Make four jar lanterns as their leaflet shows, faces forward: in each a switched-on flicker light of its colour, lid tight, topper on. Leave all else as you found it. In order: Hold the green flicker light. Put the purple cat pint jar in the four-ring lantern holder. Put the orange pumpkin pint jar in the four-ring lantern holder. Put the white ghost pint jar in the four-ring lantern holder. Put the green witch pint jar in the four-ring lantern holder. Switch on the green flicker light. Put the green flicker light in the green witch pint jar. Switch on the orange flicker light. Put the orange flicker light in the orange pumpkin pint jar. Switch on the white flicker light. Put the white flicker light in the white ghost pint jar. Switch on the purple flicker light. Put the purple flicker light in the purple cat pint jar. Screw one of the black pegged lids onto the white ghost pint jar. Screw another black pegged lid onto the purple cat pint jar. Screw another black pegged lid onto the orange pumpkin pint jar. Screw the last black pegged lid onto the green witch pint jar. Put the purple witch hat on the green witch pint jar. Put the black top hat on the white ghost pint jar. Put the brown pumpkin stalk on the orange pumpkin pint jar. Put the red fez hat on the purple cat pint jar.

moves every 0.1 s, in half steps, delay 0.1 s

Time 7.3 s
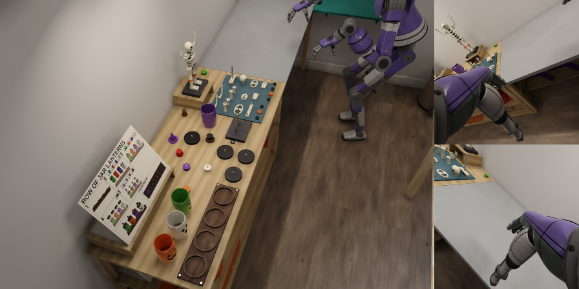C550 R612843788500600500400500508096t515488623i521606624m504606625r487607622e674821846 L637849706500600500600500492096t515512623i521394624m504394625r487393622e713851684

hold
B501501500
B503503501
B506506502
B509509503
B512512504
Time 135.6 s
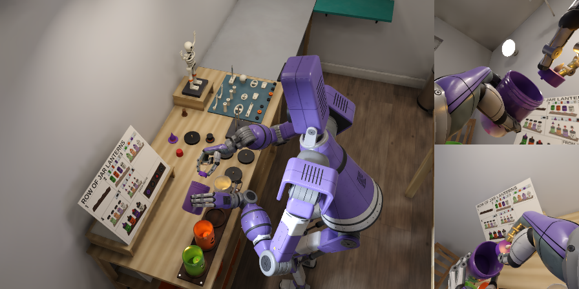C550 R465814479458547422411498546018t515524624i516569625m507545563r490543556e551840545 L456825454401511507513587548076t515501625i520411626m504410625r487411621e530842391

L497498501
hold
hold
R501500498 L500498500
R500502494
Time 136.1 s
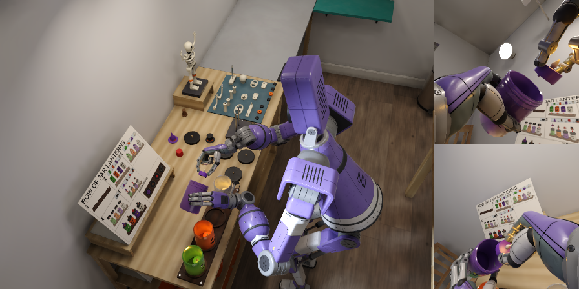C550 R465814479458547422411498546018t515524624i516569625m507545563r490543556e551840545 L454825454401510507512589545076t516501625i520411626m504410625r487411621e529841391

R499506487502502501500
R495512479e491496496
R493516474502504501500e486490503 Lt499481501i501509500r500504500
R491516475e487492495
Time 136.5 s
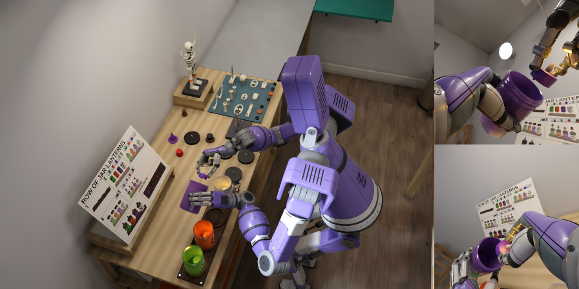C550 R465815477458547423412497547018t515524624i516569625m507545563r490543556e550840544 L454824454401510507512589545076t516501625i520411626m504410625r487411621e529841391

R491516475502502501500
R492514482
R496514488
R498508495
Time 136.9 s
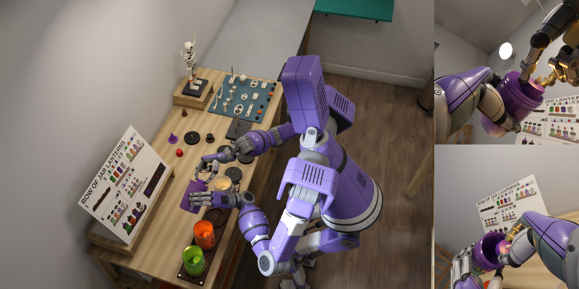C550 R463819472456548424413497548018t515524624i516569625m507545563r490543556e548840542 L454824454401510507512588545076t515501625i521411626m504410625r487411621e529841391

R500506500
hold
Rt502521494i503478493
Rt501507499i501492499
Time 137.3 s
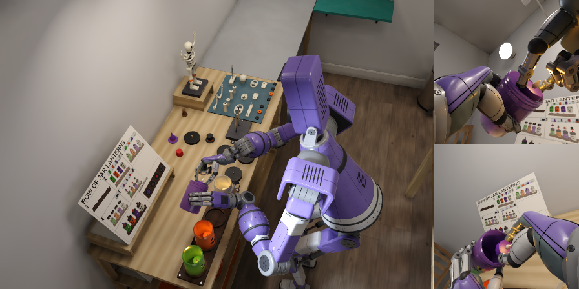C550 R463820471456548424413497548018t515524624i516569625m507545563r490543556e549840542 L454824454401510507512588545076t515501625i521411626m504410625r487411621e529841391

Rt500499500i500501500
Rt500499500i500501500
Rt500499500i500502500
Rt500498500i500502500
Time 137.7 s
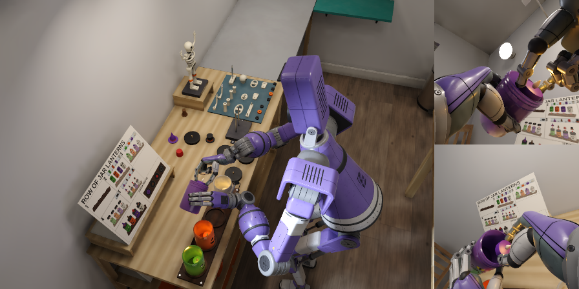C550 R463820471456548424413497548021t515522624i516571626m507545563r490543556e549840542 L454824454401510507512589545076t515501625i521411626m504410625r487411621e529841391

Rt500497500i500503500
Rm500500501
Ri500501500m500499505r500498504
Rm500499506r500498506 Lt501481501
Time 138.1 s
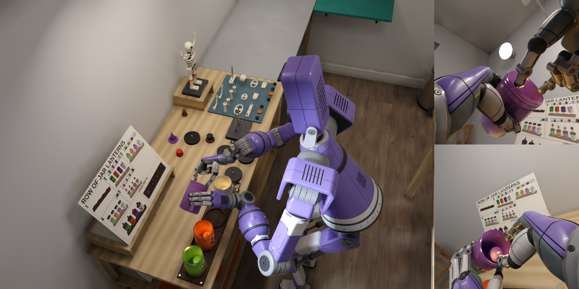C550 R463820471456548424413497548025t515519624i516574626m507545563r490543556e549840542 L454824454401510507512589545076t515501625i521411626m504410625r487411621e529841391

Rm500499505
hold
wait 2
R504496506t500494500i500505500m500500502r500499502 L495502490498494499500
R507492516i500506500m500500504r500499503 L489506474496490499500
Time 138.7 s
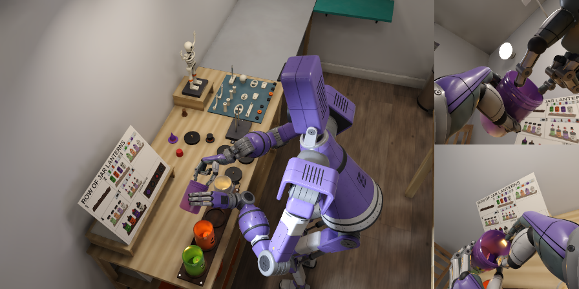C550 R463820471456548424413497548025t515519624i516574626m507544569r490541562e549840542 L454824454401510507512589545076t515501625i521411626m504410625r487411621e529841391

R505486530504496500500r500499503 L476514452491480494500
R500484543509492499500 L466518435489472489500
R488494564522482498500m500500501r500500501 L458520427487464484500e492492493
R474506578535472499500 L453520434485462479500
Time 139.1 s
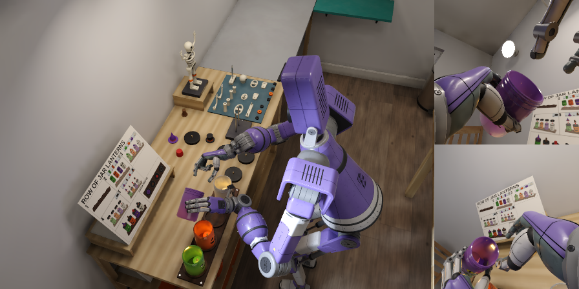C550 R464818477458551425411495546033t515514624i516580626m507544573r490540565e549838547 L450827445401514494510590542076t516501625i521411626m504410625r487411621e529840389

R466522592546462497500 L452514459481464471500
R466532603555454498500 L451512483482466465500
R476538611559452498500 L453510509481470462500
R482544616561450498500 L450512528482474458500
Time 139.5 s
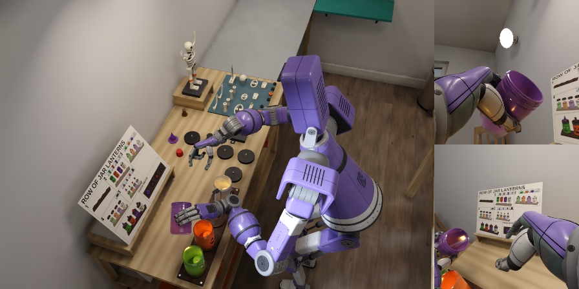C550 R458822495477573436403486520034t515513624i516580626m507544574r490540566e547822566 L440831434411530467518592534076t516501625i521411626m504410625r487411621e525841393

R493552600559450498500 L446518543483478455500e450506583
R502560582559450498500 L443524553487482452500
R515572560559452498500 L439534557489488451500
R525578534552458499500 L442542554492494450500
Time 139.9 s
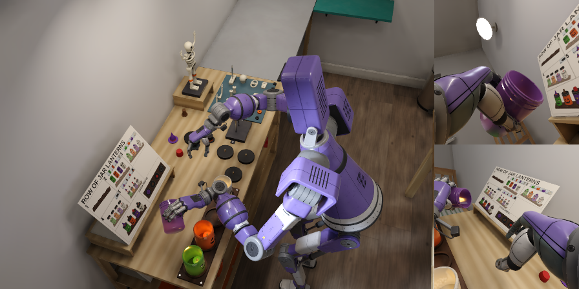C550 R457834517495594467403488478034t515513624i516580626m507544574r490540566e546809575 L430836441431550448541586528076t516501625i521411626m504410625r487411621e515842410

R527568513543466500500 L446548550495498448500
R523552502530476499500 L454550546499502448500t498482501i499510500m501504499
R513530499517488500500 L468550543502506447500
R507514498507496498500 L484546541502508447500e474476544
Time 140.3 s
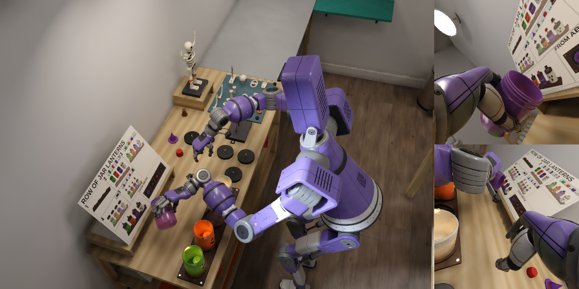C550 R462848523500600497412499453034t515513624i516580626m507544574r490540566e546809575 L419847451455569444569567527076t516501625i521411626m504410625r487411621e507839427

L502538538501512449500
R500498500500500500500 L518534537501512449500
L537542538503512448500
L550550537502512451500
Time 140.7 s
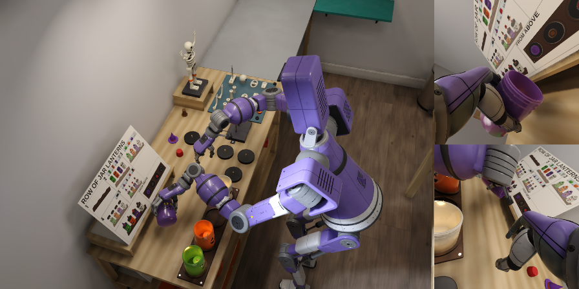C550 R463850523501600500413501451034t515513624i516580626m507544574r490540566e546809575 L420856459480582446590537522076t516501625i521411626m505410625r487411621e504835436

R500500500 L558556534502510458500
L554552528501506466500
L540538518500504474500
L525524512500502485500
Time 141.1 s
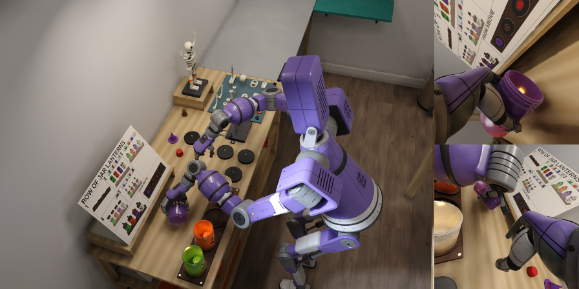C550 R463849523500600500413500451034t515513624i516580626m507544574r490540566e546809575 L430866465500586448598509516076t516501625i521411626m505410625r487411621e506836441

Lt497482501
hold
L500498500
hold
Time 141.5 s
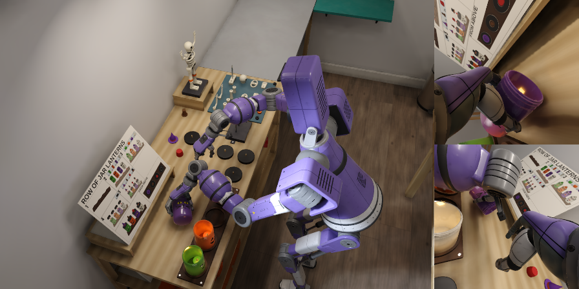C550 R463849523500600500413500451034t515513624i516580626m507544574r490540566e546809575 L435871468508585448599500515076t515501625i521411626m505410625r487411621e507837442

hold
R503500508 L500498500498500499500
R506500517 L499500502496502499500
R513500533 L500502504492502499500
R519500544e528488526 L500502504487500499500
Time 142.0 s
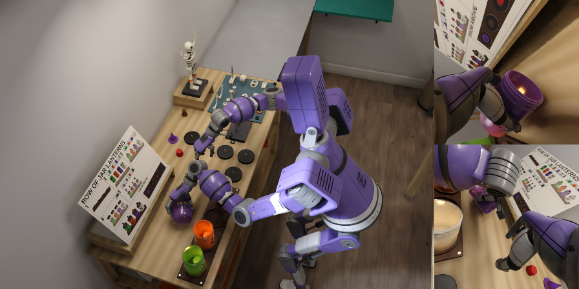C550 R463849524500600500413500451034t515513624i516580626m507544574r490540566e547809576 L435871467508585447599500515076t515501625i521411626m505410625r487411621e507837442

R523500556 L502504505484500498500
R522500558 L500504504482502497500
R517500545 L500502504484502498500
R512500530 L501500503486500499500
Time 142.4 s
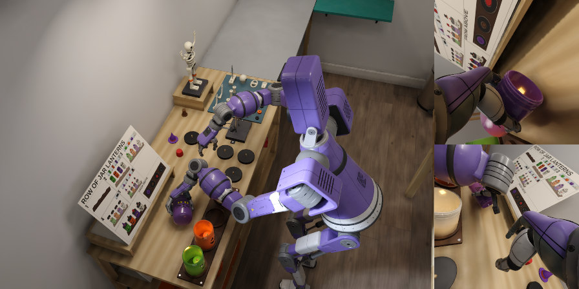C550 R467849535500600500413500451034t515513624i516580626m507544574r490540566e554807581 L435872468509578438599500514076t515501625i521411626m505410625r487411621e506835446

R507500516 L501498503489500500500
L499498502492500499500
L499498504493500497500
L499498502492500499500
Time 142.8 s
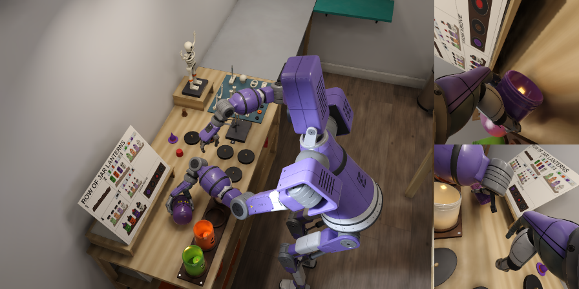C550 R469849539500600500413500451034t515513624i516580626m507544574r490540566e556806583 L435872468509573432599500513076t515501625i521411626m505410625r487411621e505834448

L501496503494500500500
L501496503494500500500
L499496504494500500500
L499498502494500500500
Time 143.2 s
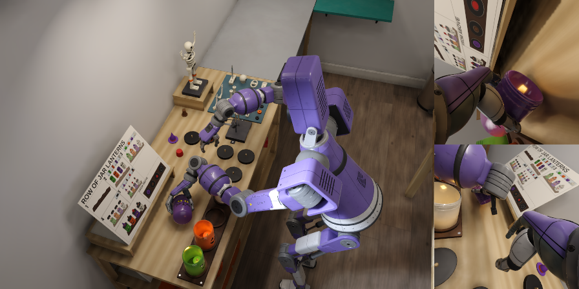C550 R469849539500600500413500451034t515513624i516580626m507544574r490540566e556806583 L435871469510569428599500514076t515501625i521411626m505410625r487411621e505832451

L499498502494500500500
L501498503492500499500
L500496504492500499500
L500496504494500498500
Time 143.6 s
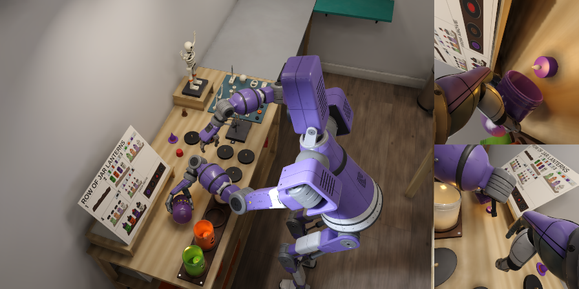C550 R469849539500600500413500451034t515513624i516580626m507544574r490540566e556806583 L435871469510566426599500514076t515501625i521410626m505410625r487411621e504831453

L499498502494500498500
L499498502494500500500
hold
L501498503498500499500
